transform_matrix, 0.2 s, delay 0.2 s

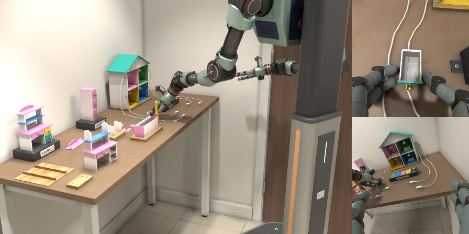R 528 -170 176, 73 64 -26, 57 -77 -28, 126, tips 0 -75 146, 12 74 147, -12 74 147. L 633 284 23, 49 33 -80, 55 -84 -1, 42, tips 0 30 146, 12 -29 146, -12 -31 146. Base. Camera -1113 1375 682, 78 -54 -31, -57 -82 -1
right matrix: 0.379 0.575 0.725 0.528 -0.055 -0.769 0.637 -0.170 0.924 -0.282 -0.260 0.176; gripper: 0.126; thumb: 0.000 -0.075 0.146; index: 0.012 0.074 0.147; middle: -0.012 0.074 0.147
left matrix: 0.673 0.550 0.494 0.633 0.439 -0.835 0.331 0.284 0.595 -0.006 -0.804 0.023; gripper: 0.042; thumb: 0.000 0.030 0.146; index: 0.012 -0.029 0.146; middle: -0.012 -0.031 0.146
base: 0.000 0.000 0.000

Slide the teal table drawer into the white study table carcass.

right matrix: 0.380 0.574 0.725 0.528 -0.056 -0.768 0.638 -0.170 0.923 -0.283 -0.259 0.176
left matrix: 0.673 0.550 0.495 0.633 0.441 -0.835 0.329 0.284 0.594 -0.003 -0.804 0.022; gripper: 0.017; thumb: 0.000 0.020 0.146; index: 0.012 -0.021 0.146; middle: -0.012 -0.025 0.146
